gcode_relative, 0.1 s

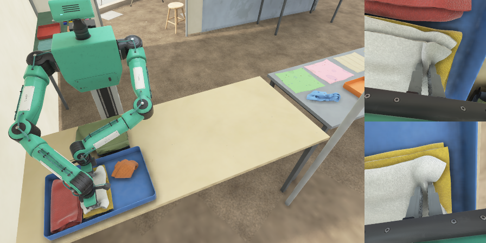R 731 -136 819, 0 0 -100, 100 3 0, 10. L 550 -143 820, 0 0 -100, -100 -3 0, 10. Base. Camera 1322 127 1870, -66 22 -72, 33 94 -2

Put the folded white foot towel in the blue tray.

T1 G91 G1 X1.3 Y0.2 Z0.5 A0.0 B0.0 C0.0 S6.6
T2 G91 G1 X-1.5 Y0.3 Z-0.7 A0.0 B0.0 C0.0 S9.7
